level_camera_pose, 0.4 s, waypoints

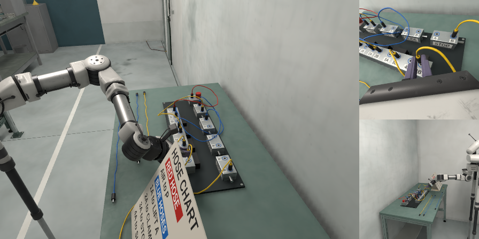R 12 558 638, 65 56 51, 63 -1 -78, 12. Base. Camera 648, -1 55 84, 100 2 0
R503639409565556551563499422012 B500500500

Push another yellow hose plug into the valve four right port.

R503642410565556551563499422000
